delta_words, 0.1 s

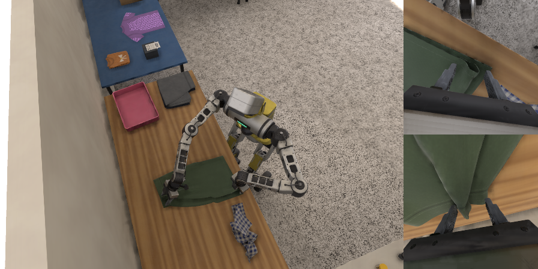R -308 1580 521, -47 84 -29, 41 -9 -91, 60. L 133 1578 584, -6 99 9, 56 11 -82, 61. Base. Camera 2393, -5 85 52, 100 5 0

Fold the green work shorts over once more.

R right 4 up 1 near 9 tipnear 4 tipright 2 L right 4 near 9 tipnear 1 ccw 1 tipright 1 B500500500
